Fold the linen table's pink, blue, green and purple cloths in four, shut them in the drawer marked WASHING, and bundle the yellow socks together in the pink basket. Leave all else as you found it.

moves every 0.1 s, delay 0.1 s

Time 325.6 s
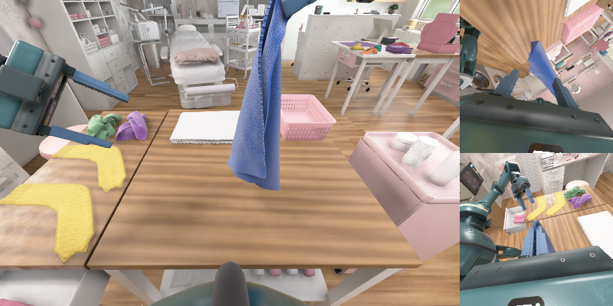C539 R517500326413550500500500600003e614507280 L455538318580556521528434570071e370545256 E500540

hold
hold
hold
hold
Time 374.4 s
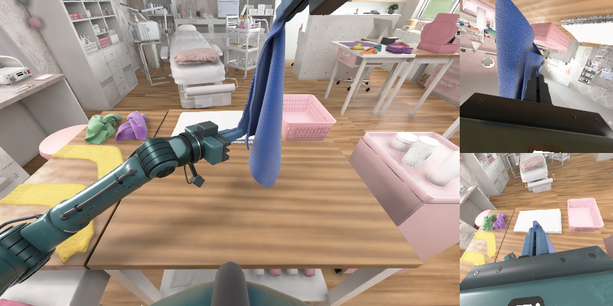C539 R522504348476550583596500527003e602482268 L507565352573518566432501574003e406585283 E500540

hold
hold
hold
hold
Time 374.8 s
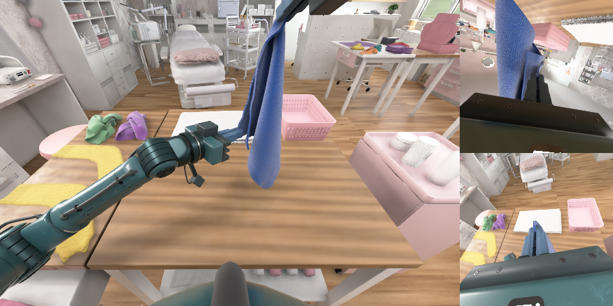C539 R522504348476550583596500527003e602482268 L507565352573518566432501574003e406585283 E500540

hold
hold
R501502499501499497500 L497497498501500503500e494492503
R502504498502497495500 L494494497502501506500
R503505498502495493500 L491491497503501508500
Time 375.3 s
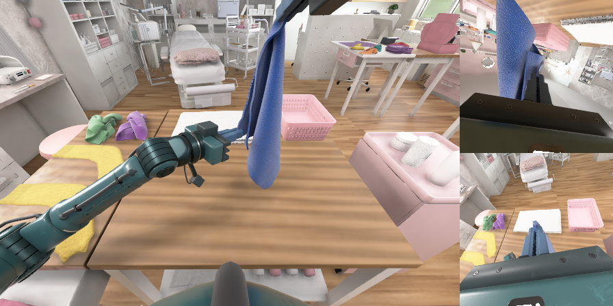C539 R522504348477550583596497528003e602483268 L507564352572519567433498574003e404582284 E500540

R504506497503493491500 L489490496504501509500
R505508497503492490500 L488489495505502510500
R505508497503492490500 L488488495505502511500
R504508497503493490500 L488487496504502511500
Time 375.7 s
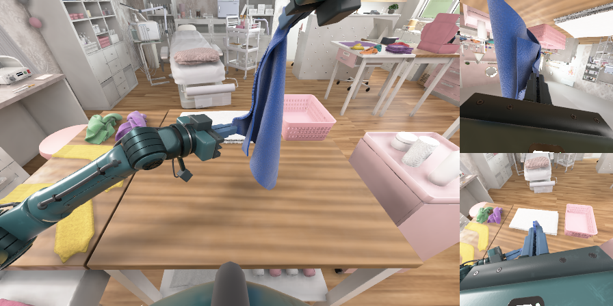C539 R524507347474549583591484538003e606485267 L502560350571525566435485575003e398573286 E500540

R504507497503493490500 L488488496504501511500
R504507497503492490500 L488489495505501511500
R505507497503492491500 L489489495505502511500
R505508497504492491500 L488488496504502510500
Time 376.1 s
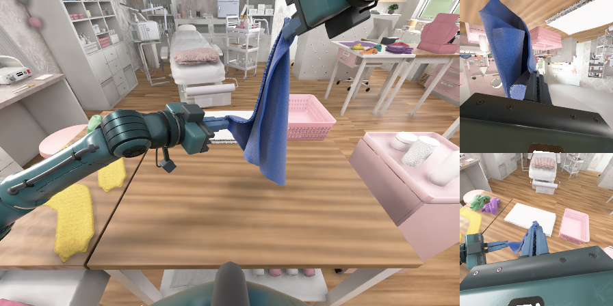C539 R526510346472549582583469546003e609488266 L496555348567532567440470574003e394565287 E500540

R505507497504492490500 L488488495504501510500
R504507496503492490500 L488488495505501511500
R504507496503493490500 L488488496505502511500
R504508497503493490500e508511502 L488489496504502510500
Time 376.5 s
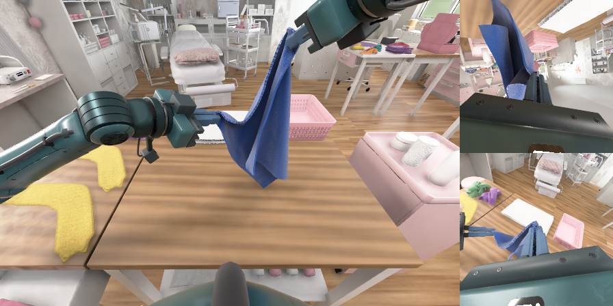C539 R528513344469549582572456554003e612491265 L491550346563538568448456573003e390557287 E500540

R504508497503492490500e509512503 L488489495504501510500
R505507497503492490500 L488488496505501511500
R505507497503492491500 L488488496505502511500
R504508497503493491500 L488488495504502511500
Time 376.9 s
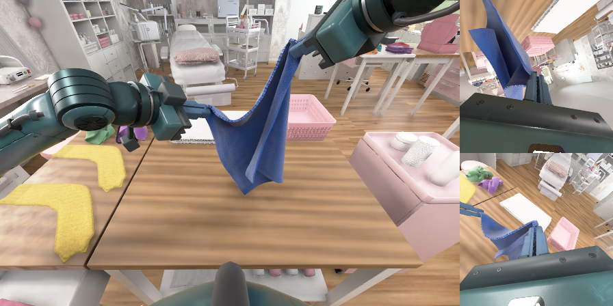C539 R530517343467550581558443558003e616495266 L486545344558543569457444571003e387551286 E500540

R504508497504493490500 L488488496504501510500
R505507497504492490500 L488488496505501510500
R505507497503492490500 L488489495505501511500
R505507497503493490500 L488489495504502511500
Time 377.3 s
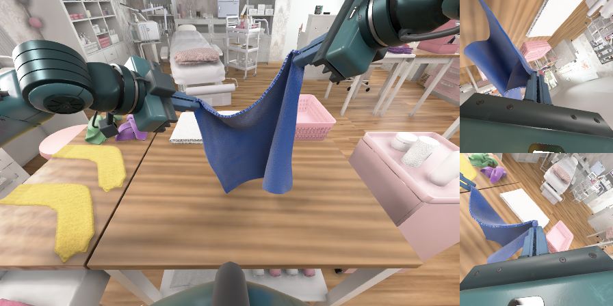C539 R532520342465550579543433561003e619498264 L481540342553547571468434568003e386545285 E500540

R504508496503493490500 L488488496504502510500
R504508496503492490500 L488488496505501510500
R504507497503492491500 L488488496505501511500
R504507497503492491500 L488489496504501511500
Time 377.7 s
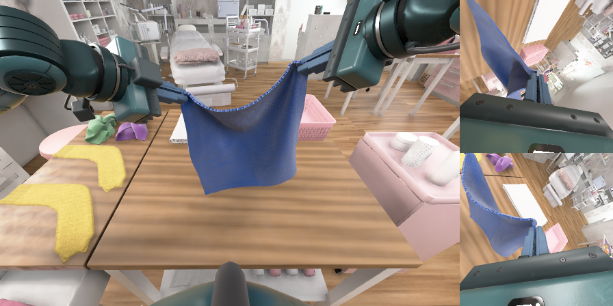C539 R534523340464551578525425561003e621501263 L475535340546550573480426564003e384540284 E500540

R504507497503493490500 L488489496504501510500
R505508497503493490500e503503495 L488488496505502510500
R505507497503493490500 L488488496505502510500
R503505498503494492500 L491491497503501508500
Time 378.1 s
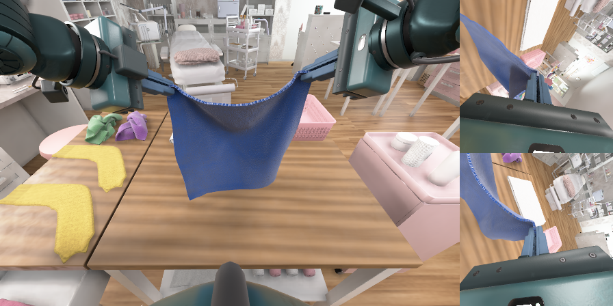C539 R536526339463553576508420559003e623502261 L470529338540552575494420559003e383535282 E500540

R502504499502496495500 L494494498502500506500
L497497499
R500501499500499499500 L499499499
R500500499
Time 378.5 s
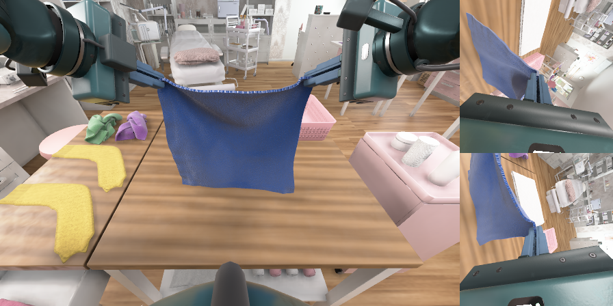C539 R536527338462553576500418557003e623503261 L468527338537553576499418557003e383534282 E500540

hold
hold
hold
hold
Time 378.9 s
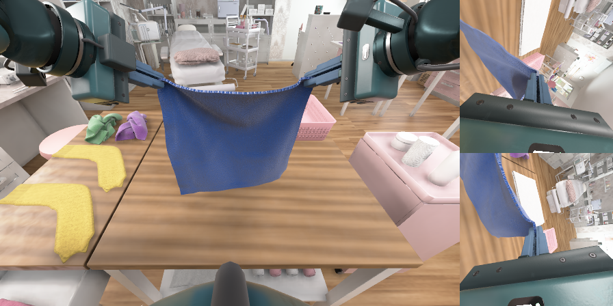C539 R536527338462553576499418557003e623503261 L468527337537553576499418557003e383534282 E500540

hold
hold
hold
hold
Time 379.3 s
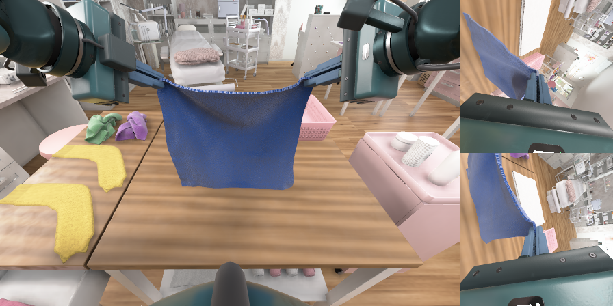C539 R536527338462553576499418557003e623503261 L468527337537553576499418557003e383534282 E500540

hold
hold
hold
hold
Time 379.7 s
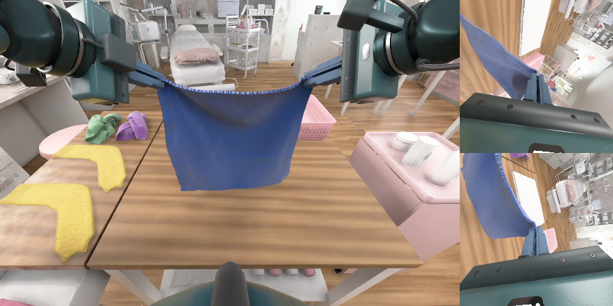C539 R536527338462553576499418557003e623503261 L468527337537553576499418557003e383534282 E500540

hold
hold
hold
hold
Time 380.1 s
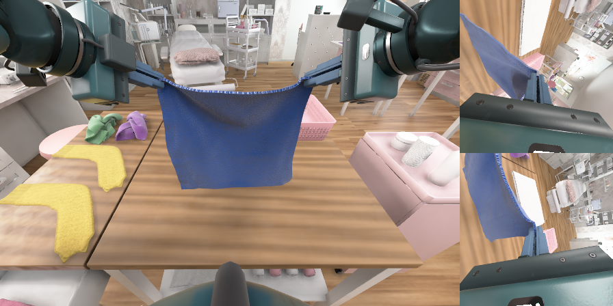C539 R536527338462553576499418557003e623503261 L468527337537553576499418557003e383534282 E500540

hold
hold
hold
hold
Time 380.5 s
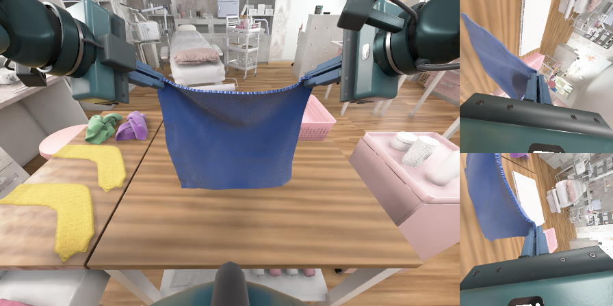C539 R536527338462553576499418557003e623503261 L468527337537553576499418557003e383534282 E500540

hold
hold
hold
hold
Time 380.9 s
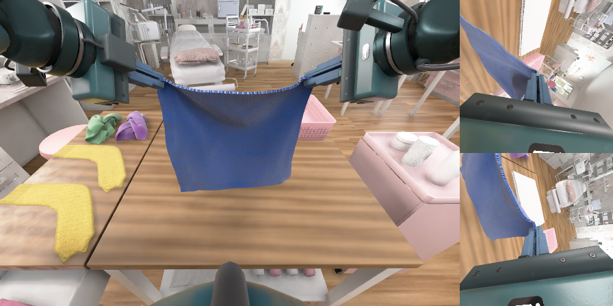C539 R536527338462553576499418557003e623503261 L468527337537553576499418557003e383534282 E500540

hold
hold
hold
hold
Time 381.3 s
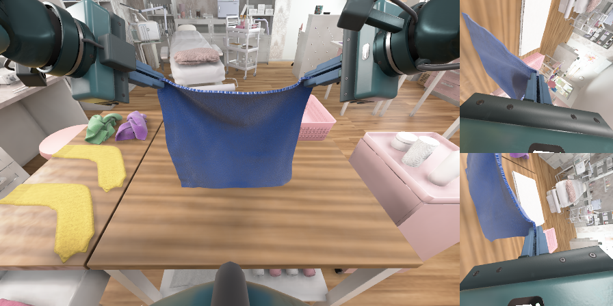C539 R536527338462553576499418557003e623503261 L468527337537553576499418557003e383534282 E500540

hold
hold
hold
hold
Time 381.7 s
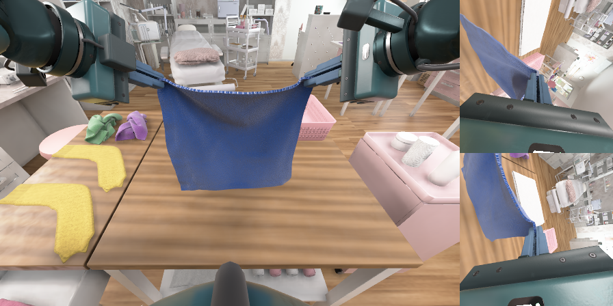C539 R536527338462553576499418557003e623503261 L468527337537553576499418557003e383534282 E500540

hold
B497500500
B487500500
B472499500
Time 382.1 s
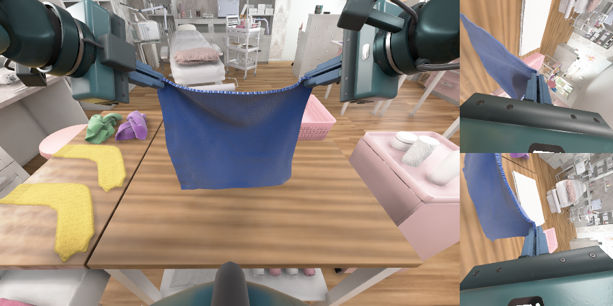C539 R536528338462554575499418558003e623503260 L468528337537553576499418558003e383534281 E500540

L500498497501501501500 B458499500
B448499500
B442499500
B439499500
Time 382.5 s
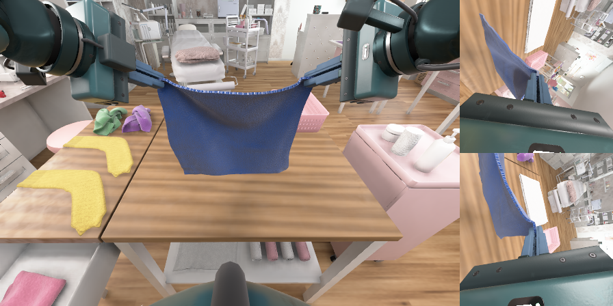C539 R536527338462553576499418558003e623503261 L468527337537553576500418557003e383534282 E500540

B441499500
B446499500
B455499500
B467499500
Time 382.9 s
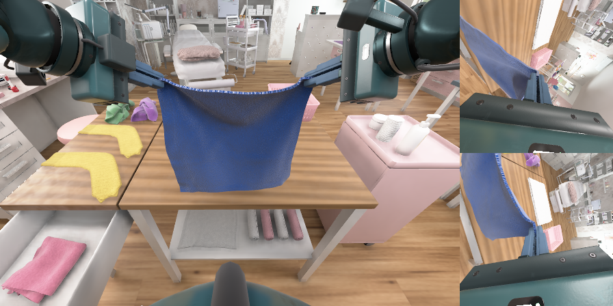C539 R536527338462553576499418557003e623503261 L468527337537553576500418557003e383534282 E500540

B481499500
hold
hold
hold
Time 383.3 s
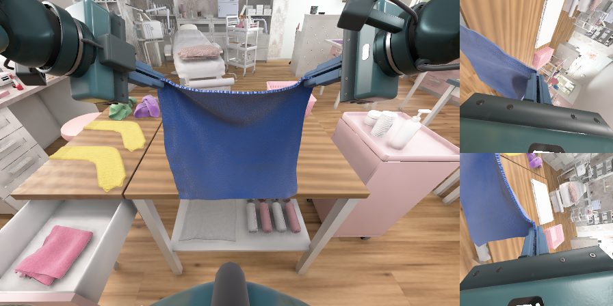C539 R536527338462553576499418557003e623503261 L468527337537553576500418557003e383534282 E500540

hold
hold
hold
hold
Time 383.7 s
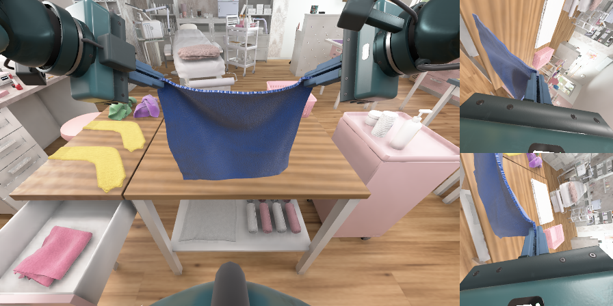C539 R536527338462553576499418557003e623503261 L468527337537553576500418557003e383534282 E500540

hold
hold
hold
hold
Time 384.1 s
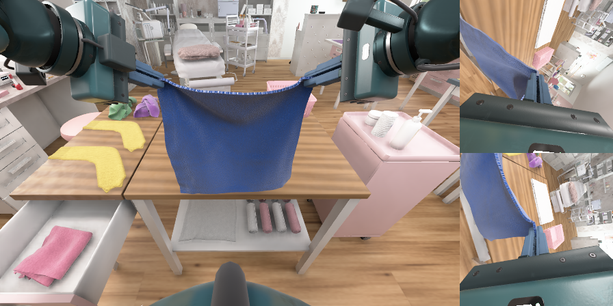C539 R536527338462553576499418557003e623503261 L468527337537553576500418557003e383534282 E500540

hold
hold
hold
R500507500499500499500 L498507500499499500500
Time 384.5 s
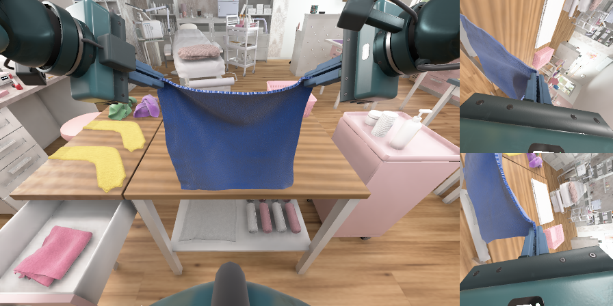C539 R536527338462553576499418557003e623503261 L468527337537553576500418557003e383534282 E500540

R501515500498501499500 L496515500498499501500
R502524500497502499500 L494524501497498502500
R502528500496503498500 L494529501496498502500
R502531500496503498500 L494531501495497502500
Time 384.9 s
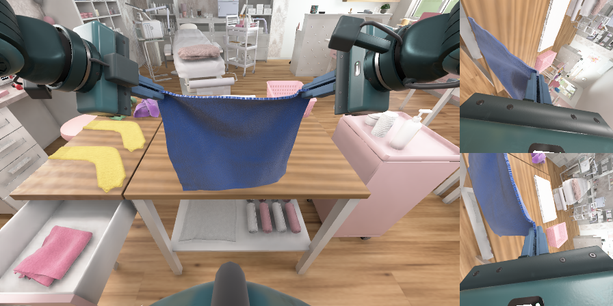C539 R537536338465557574500421561003e623505263 L466536338534557575500420561003e381537280 E500540

R501531501496503498500e496500509 L494531502495497502500
R501530504496502498500e495500510 L497530505496498501500
R500529509496501499500e495502512 L499528510497499501500
R501526516497500499500 L500525517
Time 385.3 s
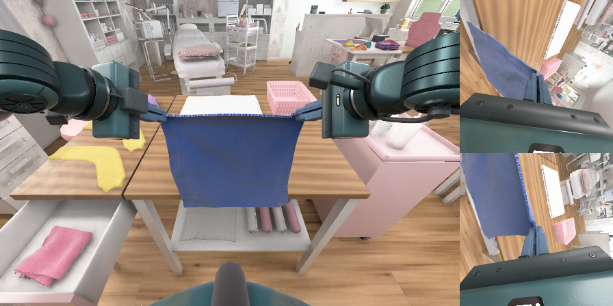C539 R537549340469562572500424565003e621505268 L464549340531562572500424565003e381542279 E500540

R501522521498500500500 L500521522498500500500
R501518524498500500500 L500518525498500500500
R501516526 L500515526498500500500
R501514527499500500500e494510518 L500514526
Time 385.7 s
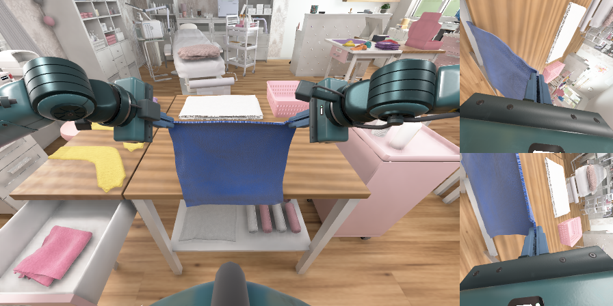C539 R537557350469564570500426567003e618507275 L464557350530564570500426567003e383546281 E500540

R501513527499500500500 L500512527499500500500
R501513528499500500500 L500513528
R500513528499500499500 L500512528499500500500
R501512528498500500500 L500512528499500499500
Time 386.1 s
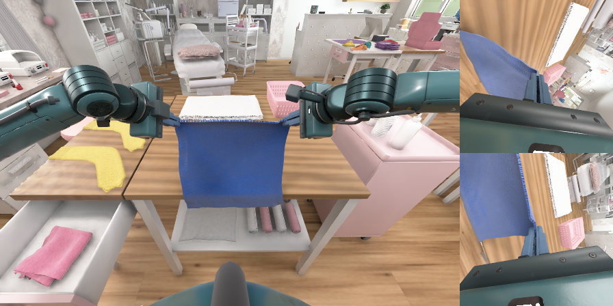C539 R537563362469565569500427569003e614511282 L464563362531565569500427569003e387549285 E500540

R501512528498500500500 L500512528498500500500
R501513528 L500513527498500500500
R501514527499500500500 L500513527
R501514526499500500500e486504515 L500514527499499500500
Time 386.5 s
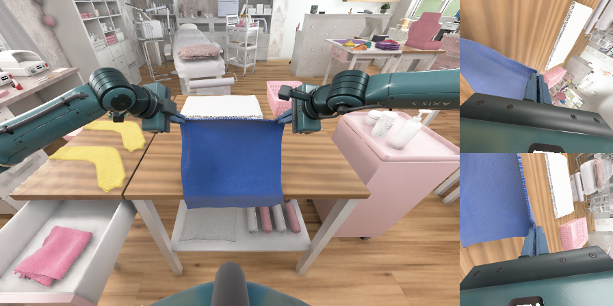C539 R537569374469567567500429570003e609513289 L464569374531567567500429570003e391551290 E500540

R501515526e485504515 L500515527499499500500e512502510
R501516526499500499500 L500515526
R501516526 L500515526499500500500
R501515526499500500500 L500516526
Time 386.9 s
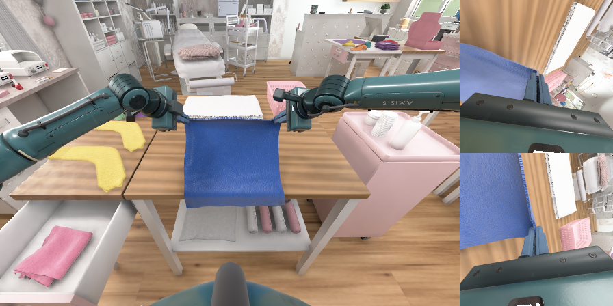C539 R537575386469568566499430571003e602516296 L464575385530568566500430572003e397552295 E500540

R501515526 L500516526499500500500
R501515526499500500500 L500515526
R501516526 L500515527
R501516527499500500500 L500516527499500500500
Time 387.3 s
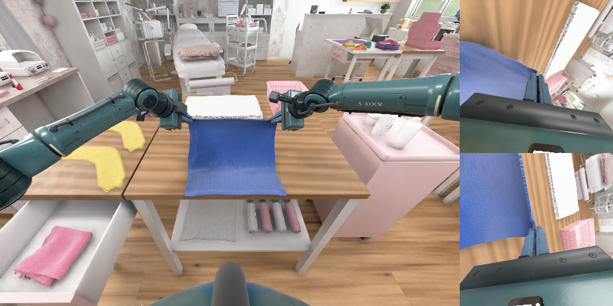C539 R537582397468569565499431573003e596523302 L464582397531569566500431572003e405554299 E500540

R501515527 L500516527
R501515527499501499500 L500515527499499500500
R501515526 L500515527
R501515526499500500500 L500514527
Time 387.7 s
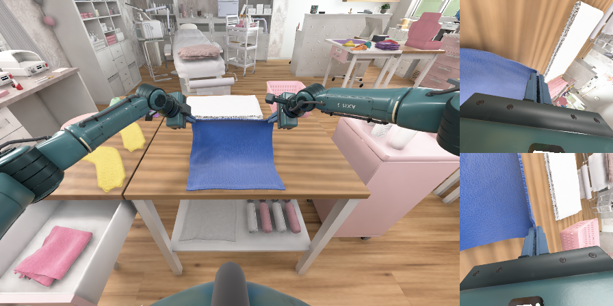C539 R537589409469570564499432574003e587533308 L464589408530570564500432574003e416556305 E500540

R501514526 L499514526499500500500
R501511521 L499511522
R501508514500501499500 L500508515
R502504507 L500503507
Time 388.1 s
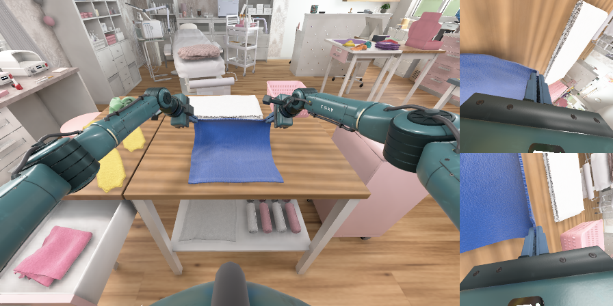C539 R537593417469571563500433574003e575542311 L464594417531571564500433574003e430554309 E500540

hold
R501499501500500500500
hold
hold
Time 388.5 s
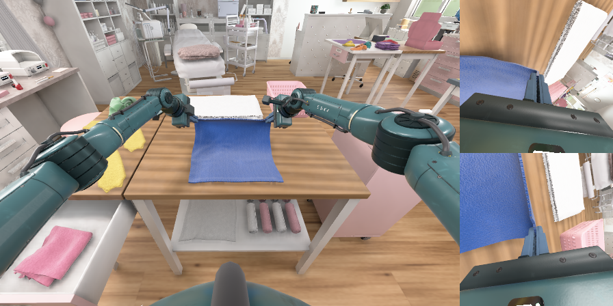C539 R537594418469571564500433574003e573543312 L464594418531571564500433574003e431554309 E500540

hold
R500498495501500500500 L500498495
R500496489 L500496488501500500500
R500494482502500500500 L500495481502500500500
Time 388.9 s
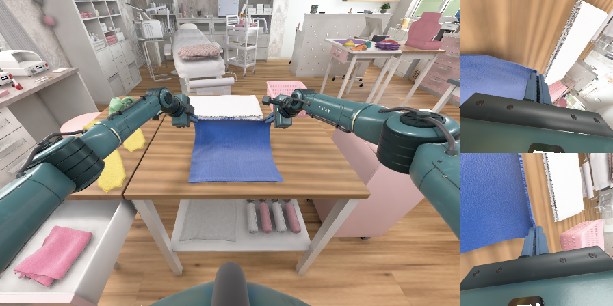C539 R537593416469570564500432573003e578541311 L464593416530570564500432574003e426555308 E500540

R499495478503500500500 L501496477503500500500e464505488
R500496475503500500500 L502496476503500499500
R500497474502500500500 L502497475502500499500
R499499475502499500500 L501498474502500500500
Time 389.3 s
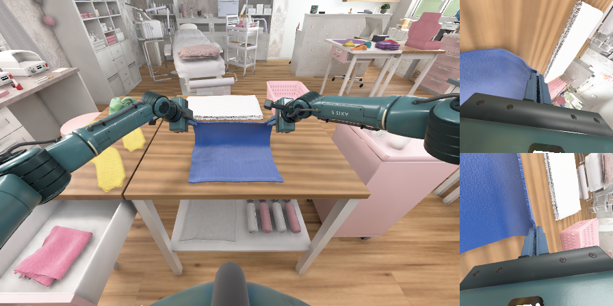C539 R537591406469567568500429570003e589531307 L465591406530567568499429571003e412557302 E500540

R499501475503499500500e519488489 L501499474503500500500
R500502475503500500500 L501502475503500500500
R500503475503500500500 L502503476503500500500
R500504475503500500500 L501504476503500500500
